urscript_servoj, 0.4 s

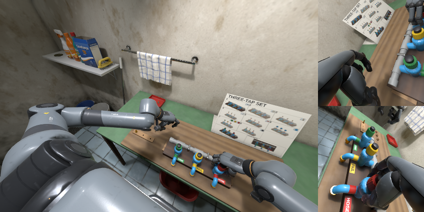R joints 20 75 -53 131 63 -38 -10, 417 -150 106, 1 0 -100, 39 92 0, 36, tips 16 21 123, 26 75 125, 6 72 125, -13 41 57. L joints 17 76 -43 137 43 -50 34, 461 166 182, 1 0 -100, -81 58 0, 22, tips 18 -20 108, 26 -73 109, 6 -44 75, -13 -40 66. Torso joints 744. Base. Camera 122 40 702, 63 35 -70, 48 -88 0
servoj([0.3570, 1.3162, -0.9295, 2.2925, 1.1058, -0.6678, -0.1753]) # right
rq_move(159) # right
set_thumb([0.016, 0.021, 0.123]) # right
set_index([0.026, 0.075, 0.125]) # right
set_middle([0.006, 0.072, 0.125]) # right
set_ring([-0.013, 0.041, 0.057]) # right
servoj([0.2996, 1.3314, -0.7420, 2.3943, 0.7440, -0.8681, 0.5849]) # left
rq_move(196) # left
set_thumb([0.018, -0.020, 0.108]) # left
set_index([0.026, -0.073, 0.109]) # left
set_middle([0.006, -0.044, 0.075]) # left
set_ring([-0.013, -0.040, 0.066]) # left
set_torso([0.744])
set_base([0.000, 0.000, 0.0000])

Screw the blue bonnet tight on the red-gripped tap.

servoj([-0.0312, 1.0148, -0.7689, 2.3568, 0.1854, -1.0062, 0.7809]) # right
rq_move(198) # right
set_thumb([0.018, 0.025, 0.123]) # right
set_index([0.026, 0.069, 0.124]) # right
set_middle([0.006, 0.069, 0.124]) # right
set_ring([-0.013, 0.042, 0.056]) # right
servoj([0.2973, 1.3351, -0.7397, 2.3963, 0.7442, -0.8661, 0.5854]) # left
rq_move(197) # left
set_thumb([0.017, -0.020, 0.108]) # left
set_middle([0.006, -0.044, 0.074]) # left
set_base([0.000, 0.000, 0.0001])
